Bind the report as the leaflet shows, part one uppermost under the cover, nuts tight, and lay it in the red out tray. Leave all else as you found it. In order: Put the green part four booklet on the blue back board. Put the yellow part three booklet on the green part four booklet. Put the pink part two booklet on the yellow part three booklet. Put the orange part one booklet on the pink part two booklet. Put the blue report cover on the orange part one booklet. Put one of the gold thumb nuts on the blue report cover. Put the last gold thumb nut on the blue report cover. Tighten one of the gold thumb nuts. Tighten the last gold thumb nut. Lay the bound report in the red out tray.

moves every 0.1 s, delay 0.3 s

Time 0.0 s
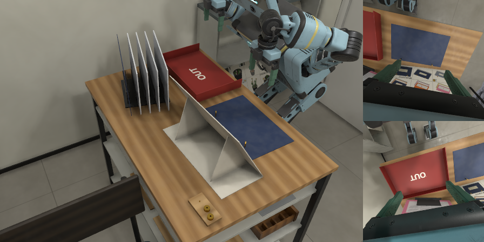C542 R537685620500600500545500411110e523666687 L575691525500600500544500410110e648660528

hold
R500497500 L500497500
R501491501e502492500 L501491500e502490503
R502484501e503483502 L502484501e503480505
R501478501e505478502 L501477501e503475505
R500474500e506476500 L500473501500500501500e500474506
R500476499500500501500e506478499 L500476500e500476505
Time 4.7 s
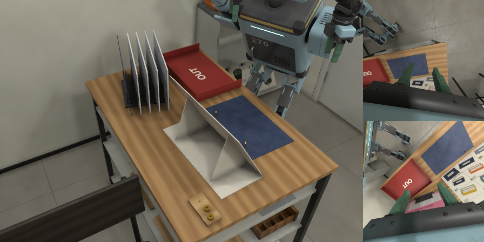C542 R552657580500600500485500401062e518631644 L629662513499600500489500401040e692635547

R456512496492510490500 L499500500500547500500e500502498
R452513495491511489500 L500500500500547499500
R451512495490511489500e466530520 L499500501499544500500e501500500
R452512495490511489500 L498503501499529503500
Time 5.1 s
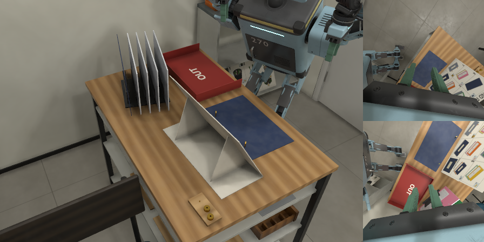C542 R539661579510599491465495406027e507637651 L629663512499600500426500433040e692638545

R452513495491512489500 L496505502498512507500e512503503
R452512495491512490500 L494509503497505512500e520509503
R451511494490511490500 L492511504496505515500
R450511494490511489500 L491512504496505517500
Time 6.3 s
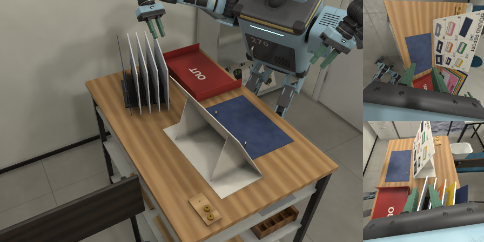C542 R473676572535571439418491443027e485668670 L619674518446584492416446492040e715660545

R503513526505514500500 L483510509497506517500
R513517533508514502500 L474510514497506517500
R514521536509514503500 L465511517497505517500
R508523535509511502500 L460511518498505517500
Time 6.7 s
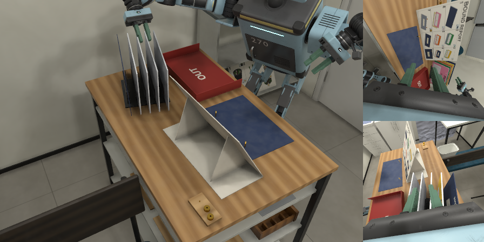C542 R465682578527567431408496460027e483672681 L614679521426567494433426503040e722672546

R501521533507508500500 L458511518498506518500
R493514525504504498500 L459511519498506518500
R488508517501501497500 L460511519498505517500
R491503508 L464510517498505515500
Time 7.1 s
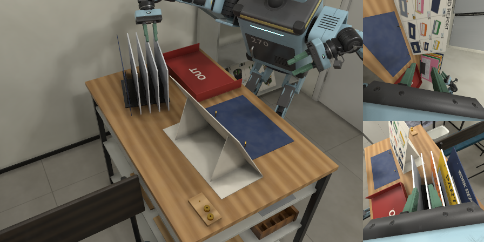C542 R469690592514575436403497475027e484674695 L599683528412548498452413509040e721674545

R497501502 L469509514498505513500
R500500500500499500500 L473507513499504512500
L477506512499503511500
R500500500 L482504510499503508500e475471496
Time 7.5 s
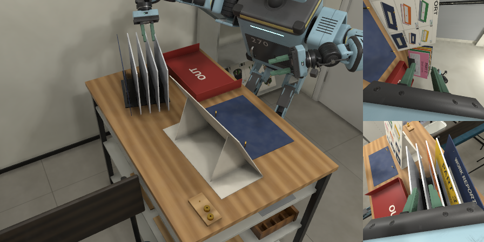C542 R465693598514576437402500478027e485677701 L583687536403525504476404515040e714671540

L490503504499501504500e485486497
Le496496499
hold
hold
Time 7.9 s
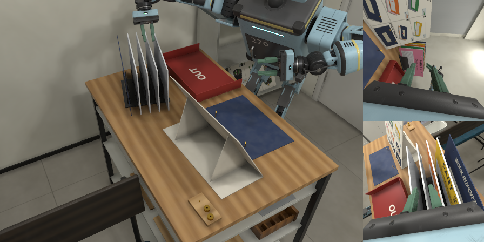C542 R465693598515576437403500477027e484677701 L574689541401512508490402517040e703661537

R500501498 L500499502499502503500
R501503496 L500499504498503506500
R501507494500501500500 L501500505496505510500
R501512494 L502499508495507514500
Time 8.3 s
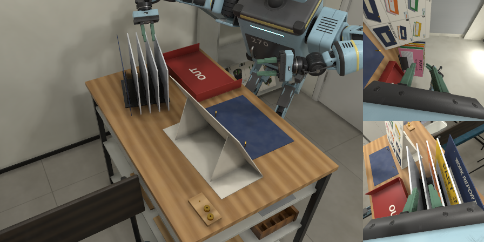C542 R465693598515576437403500477027e484677701 L574689541401511508491402517040e702660536

R501522497 L502499510494507515500
R500530499 L502499511494508515500
R499527500e501505506 L502499511494508515500
R500520500500500500473 L502500510494508515500
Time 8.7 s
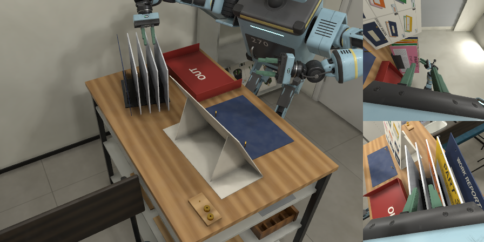C542 R466699595514576437402500478027e484678700 L575689544402492518513404524040e702668533

R500509500 L503500510494508515500
R500504500 L503500511494508515500
L503499510495508515500
L503499510495507514500
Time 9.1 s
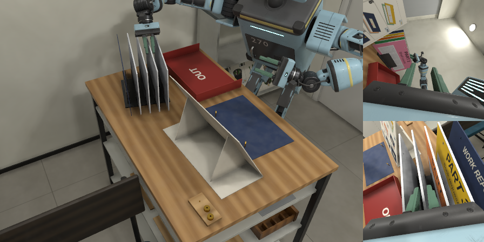C542 R466708595514576437402500478005e484680702 L576688549409472531537412530040e696672530

L503500508496506512500
R500499500 L502500505497504508500
R500490500 L501500503498502504500
R500478500
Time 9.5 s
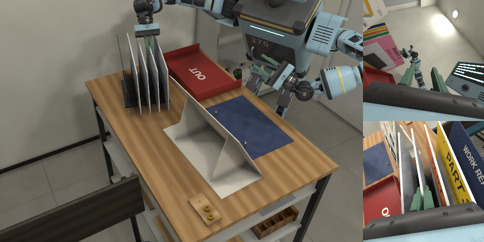C542 R466708595514576437402500478005e484680702 L578688552419458541556423531040e691675527

R501463500
R501453500
R502447495498500499500
R503447491e501479483
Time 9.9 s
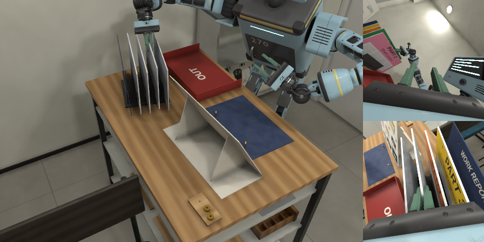C542 R466702595514576437402500478005e484679701 L578688553423454544561427531040e688676526

R505449487497500499500e502478481
R506450484496500498500e503478478
R507451482496500497500
R507450482496499498500
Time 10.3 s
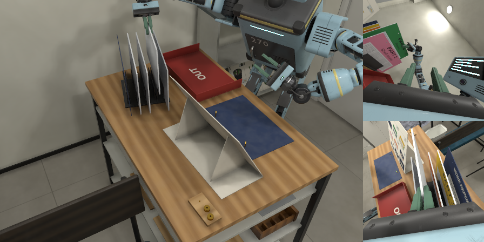C542 R467677592515575436403501478005e484669692 L578688553423454544561427531040e688676526

R507450483496499498500
R508452483496500498500
R516462482496500495500
R527474481497499491500
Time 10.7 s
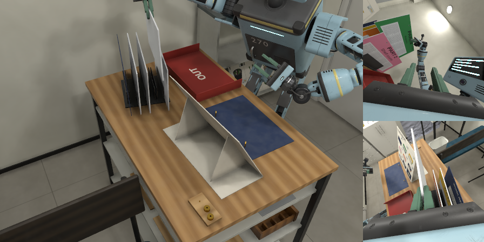C542 R470655584519571432403504477005e487659680 L578688553423454544561427531040e688676526

R537485481498498486500e504495490
R545494481498497484500
R548500482499497483500
R549503482501496483500
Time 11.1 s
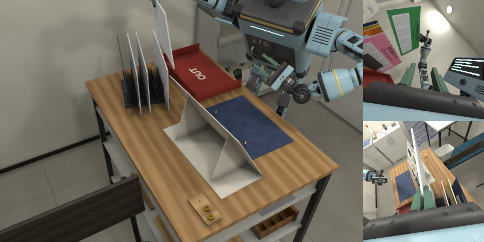C542 R479643577527566430404513475005e490654672 L578688553423454544561427531040e688676526

R549507484503496483500
R548512485504495484500
R548515486505495484500e498509490 L500500500
R547515486505495484500e499508489
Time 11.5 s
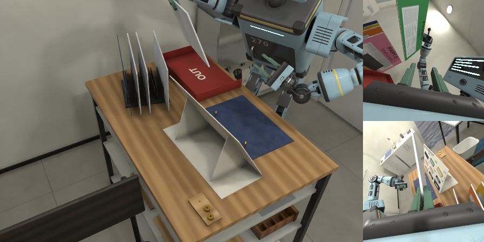C542 R503644568549556433413540471005e489657668 L578688553423454544561427531040e688676526

R548516486506495483500e499511486
R545515487506495484500e499513484
R535511490504496488500e500509487
R524507493503497492500
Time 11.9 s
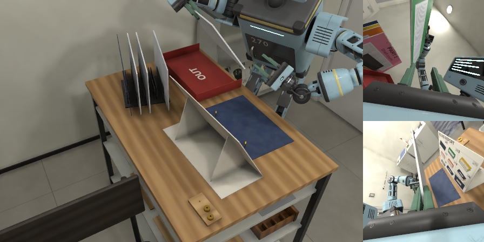C542 R524651562566547441428562469005e488661663 L578688553423454544561427531040e688676526

R512504497502498495500
hold
hold
hold
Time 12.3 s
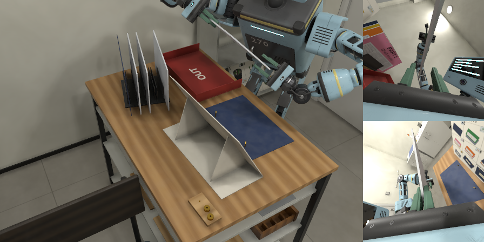C542 R535655558574541447439573470005e489664658 L578688553423454544561427531040e688676526

hold
L495497503
L489493506
R500499500499500498500 L482490510
L478487513
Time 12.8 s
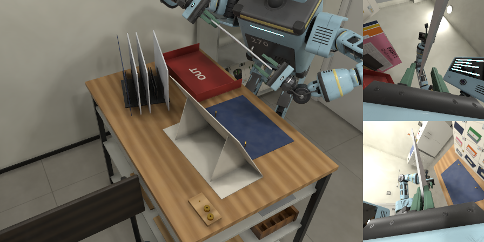C542 R535655558574541447439573469005e489664658 L577687554423454544561427531040e687676526

R500500501500500499500 L481489512
L487492508
L494496504
hold
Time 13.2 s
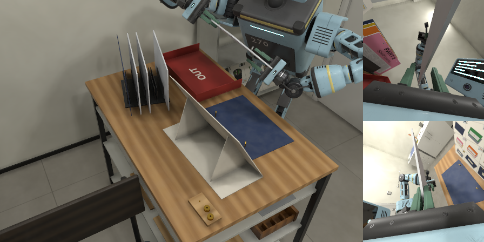C542 R535655558575539447439573469005e488664658 L569683558423455544561427531040e680673525

hold
R500499500 L501500500500500500460
hold
L500500500
hold
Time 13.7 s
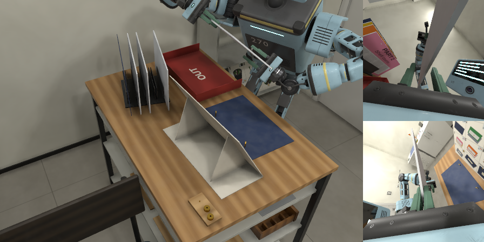C542 R535655558575540447439573469005e488664658 L567682559423455544561427531040e678673525

hold
hold
R501499500501501499531
hold
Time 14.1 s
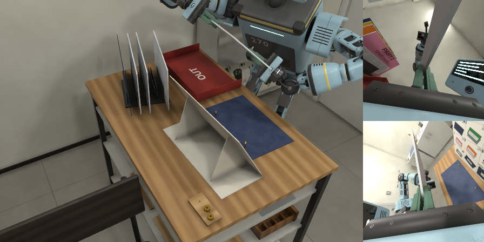C542 R535655558575540447439572468005e488664658 L567681560423454545562427531005e678673524

hold
L501498500500500501500
R499500501
R494498504 L501499499
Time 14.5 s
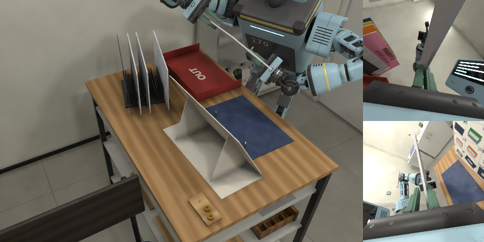C542 R535654558574540446439573469026e489664658 L567682559422455544560427531005e678673525

R488494508 L503500499
R481491513500500501500 L505503498
R479492516500499502500 L508507497501500499500
R489505508501499506500 L510518495503498495500
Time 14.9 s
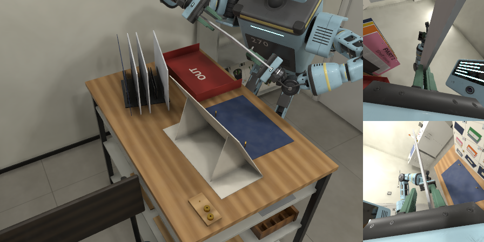C542 R534654559575540447439573469036e488664659 L567682559422455544560427531005e679673525

R503520497502498511500 L512528495505497492500
R515532488502497514500 L514537494508497490500
R520540483503497516500e507492486 L515543494509497487500
R522542482503498517500e508492483 L514544495508497486500
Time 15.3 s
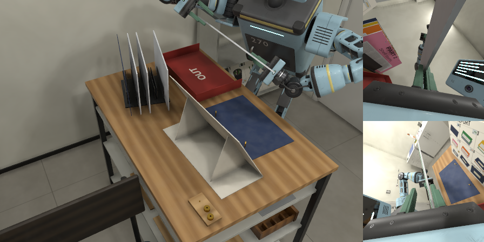C542 R527653564573543447436571469036e488664662 L570687558420458543557423530005e682674525

R522541482502498517500e509493481 L514544496508496487500
R521542482503498517500 L515543496508496487500
R519542482503498517500 L516541495509496487500
R516541481503498516500 L518536492508496487500
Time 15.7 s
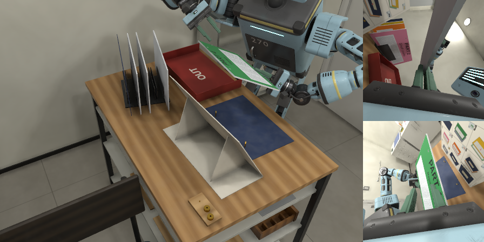C542 R535669557563561452423555469036e490661656 L577705555411470534539410522005e689679526

R512543480504498516540 L520532490508495487500
R509543480504498516540 L521525489508494488500
R507543480504498516540 L522523488508493488500
R506543480505499516540e523498470 L523522487508493489500
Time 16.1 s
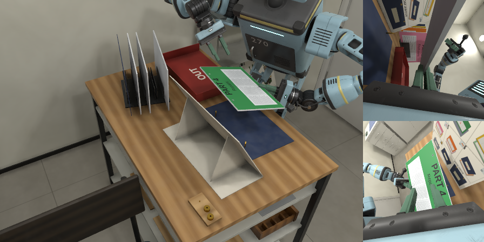C542 R544690548545579458411533468038e497659642 L585725552404489524514402510005e698683529

R506540481505499515536e525498471 L522521488507493490500
R505531485503499512500 L517517491505495492500
R503521490502499508500 L512511494504497495500
R500510496501500504500 L505504497502498498500
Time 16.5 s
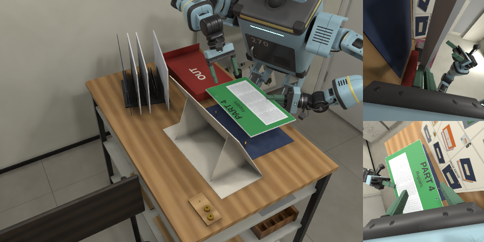C542 R547707540528589464407516467088e504659632 L593734547401504515496400499005e707683533

R500503499 L501500500
hold
hold
hold
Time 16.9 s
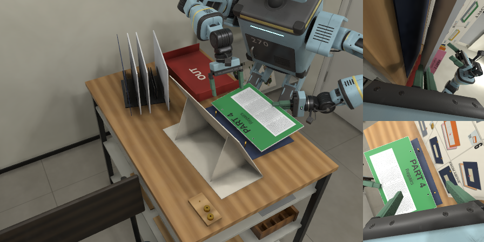C542 R548717535517593468406505466110e511660625 L599740544401513510486401492005e713684537

hold
hold
L500499499
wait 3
R492496505498500502460 L500495499500501501500
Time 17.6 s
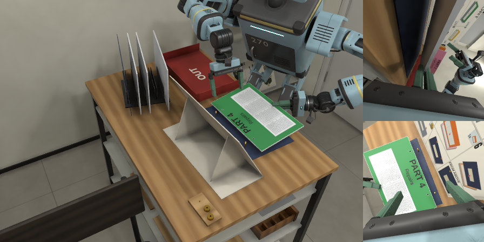C542 R548717535516593468406505466110e511660625 L598740544401513510486401492005e713684537

R483492510497501504460 L497491497500501502500
R472487516495502505460 L490491495500501502500
R463483520494502506460 L484493493500501502500
R459481522493502507460 L484496493
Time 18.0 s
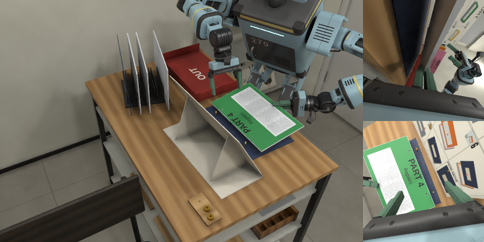C542 R546716537514593466406502466097e510659626 L598739544401513511486401492005e713684537

R458481523493503508465e483486538 L487498494
R459481523494503508500e484490538 L493499497
R459480523494502508500e481501538
R459481523493502508500e479512536 L500501500500500501500
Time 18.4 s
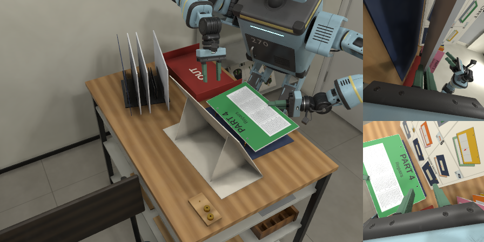C542 R527707547502590456405488471033e500652644 L592737541401512512487401492005e706681533

R458481523493503507500e481514536 L500503500501500500500
R457485523495502504500 L500505500501500499500
R458488522496501501500 L499505500501500499500
R457492522498501497500 L499505499502500498500
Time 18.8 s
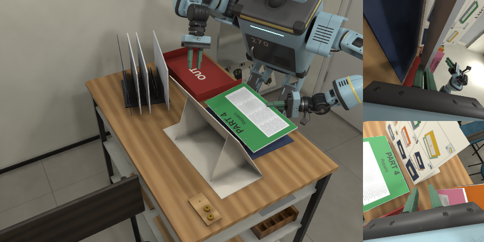C542 R509699557490584447406474476026e491656660 L591738541402513512486401491005e705681532

R456495522499500494500 L498503499502500497500
R455496522499500493500e493513524 L498502499501500497500
R457497521499500493500e495511521 L499500500501500498500
R457497521499500493500e496510516
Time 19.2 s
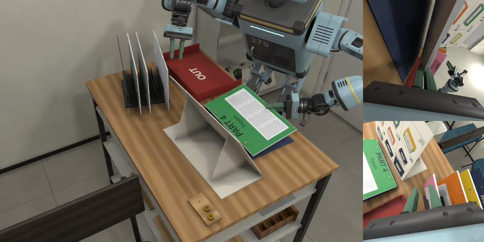C542 R492695566491582444406475478026e487660671 L591740540402516512482402488005e703681531

R457497521499500493500 L500499500
R457496522499500493500
R456496522499500493500
R457499521499500493500
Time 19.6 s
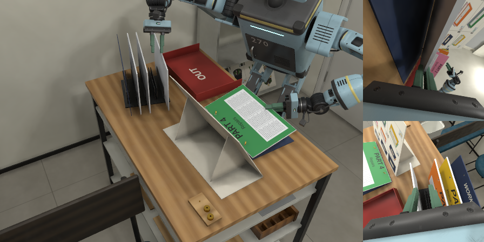C542 R470693576502582442403487478026e484666682 L590740540403520512479403487005e702680531

R460503519500500493500
R470504514500500495500
R479504510500500497500
R489502506
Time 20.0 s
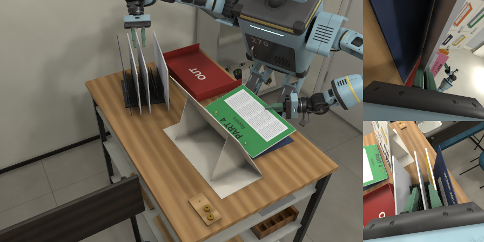C542 R453693585510580441403496478026e484670683 L590740540403520512479403487005e702679531

hold
hold
R500507499 L500499500500500501540
R500516500 L500499500500500501540
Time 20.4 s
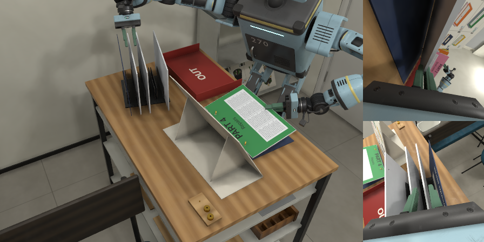C542 R446694588514580441402500478026e483671680 L590740540403520512479403487005e702679531

R500526500e499508508 L500500500499500501540
R500532500e499510509 L500500500499500501540
R500527500 L500500500500500501540
R500519500 L500500500500500500538
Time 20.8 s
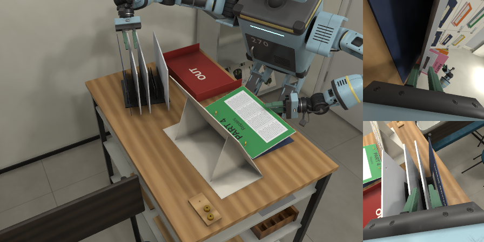C542 R446700588513580441402500478026e483673682 L590740540403519512479403487038e702680531

R500509501
R500503501
R500500500
R500500499500500500473
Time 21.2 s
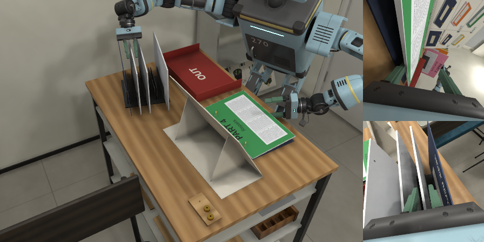C542 R446709588513580441402500478026e482676683 L590740540403519512480403487088e702680531

hold
hold
hold
hold
